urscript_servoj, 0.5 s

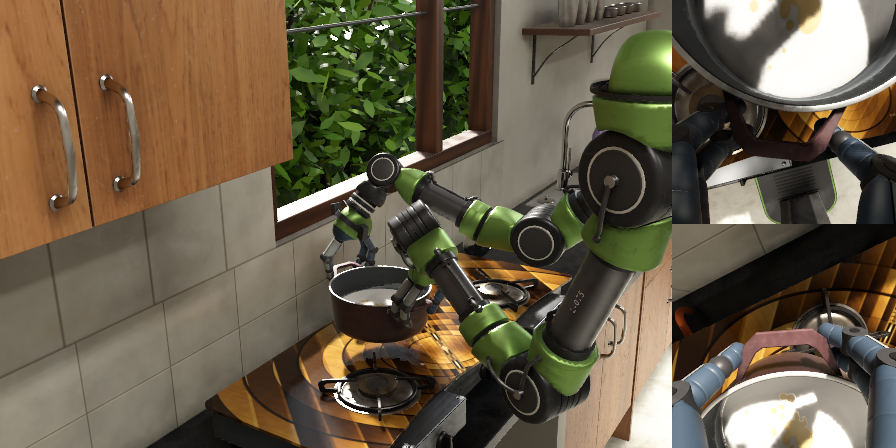R joints -6 42 70 30 -81 114, 771 -115 1008, 24 -9 -97, -34 -94 0, 64, tips 0 -40 145, 12 36 146, -12 46 147. L joints -21 16 109 40 -101 101, 543 -31 993, 31 -11 -94, -33 -94 0, 54, tips 0 35 146, 12 -39 147, -12 -32 146. Torso joints 648. Base. Camera -133 1166 1638, 56 -77 -32, -82 -58 -4
servoj([-0.0961, 0.7266, 1.2256, 0.5268, -1.4176, 1.9814]) # right
rq_move(126) # right
set_thumb([0.000, -0.040, 0.145]) # right
set_index([0.012, 0.036, 0.146]) # right
set_middle([-0.012, 0.046, 0.147]) # right
servoj([-0.3693, 0.2769, 1.9074, 0.7054, -1.7579, 1.7682]) # left
rq_move(147) # left
set_thumb([0.000, 0.035, 0.146]) # left
set_index([0.012, -0.039, 0.147]) # left
set_middle([-0.012, -0.032, 0.146]) # left
set_torso([0.648])
set_base([0.000, 0.000, 0.0000])

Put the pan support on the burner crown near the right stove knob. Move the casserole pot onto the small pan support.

servoj([0.0477, 0.7955, 1.1100, 0.4778, -1.3323, 2.0475]) # right
rq_move(156) # right
set_thumb([0.000, -0.018, 0.140]) # right
set_index([0.012, 0.022, 0.144]) # right
set_middle([-0.012, 0.021, 0.144]) # right
servoj([-0.4021, 0.5165, 1.5461, 0.7722, -1.7854, 1.5361]) # left
rq_move(151) # left
set_thumb([0.000, 0.034, 0.146]) # left
set_index([0.012, -0.034, 0.146]) # left
set_middle([-0.012, -0.034, 0.146]) # left
set_base([0.000, 0.000, 0.0002])
